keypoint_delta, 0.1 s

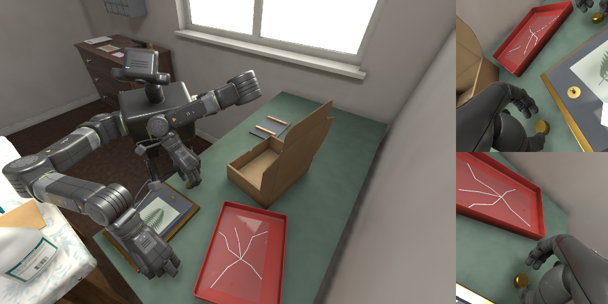R -173 587 205, 0 100 0, 80 -1 -60, 35, tips 15 22 124, 24 72 126, 6 73 125, -10 40 66, -21 39 60. L -152 590 480, 0 100 0, -80 0 60, 31, tips 16 -26 124, 23 -71 125, 6 -71 125, -10 -40 66, -22 -39 59. Base. Camera 605, -1 68 73, 100 1 0

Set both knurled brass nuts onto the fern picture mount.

R499510500507499494493499505t500505499i500497500m500498500r500500500l500500499 L501509500505500495493500504t500492498i500506499m500505499r499500499l501500499
